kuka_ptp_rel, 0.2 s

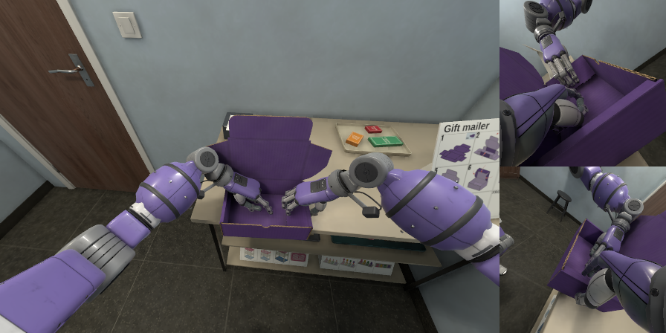R joints 61 45 -52 99 79 -66 -48, 457 -126 863, 6 -5 -100, 10 99 -4, 44, tips 15 36 124, 20 92 126, 5 98 124, -12 96 121. L joints 57 20 -38 74 77 -74 -69, 488 32 820, 0 -15 -99, 3 99 -15, 0, tips 33 -78 94, 29 -110 121, 5 -40 64, -10 -37 59. Torso joints 468. Base. Camera 148 7 1358, 70 6 -72, 9 -100 0

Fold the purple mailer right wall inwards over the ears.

R: PTP_REL {A1 2.80, A2 -3.22, A3 -3.39, A4 -2.26, A5 -5.25, A6 -4.27, A7 3.80}
R: GRIP(45.2)
R: SET_thumb({thumb_x 1.1, thumb_y 3.1, thumb_z -2.0})
R: SET_index({index_x 1.2, index_y 9.3, index_z -1.5})
L: PTP_REL {A1 -0.02, A2 0.01, A3 -0.01, A4 0.08, A5 -0.03, A6 0.01, A7 0.06}
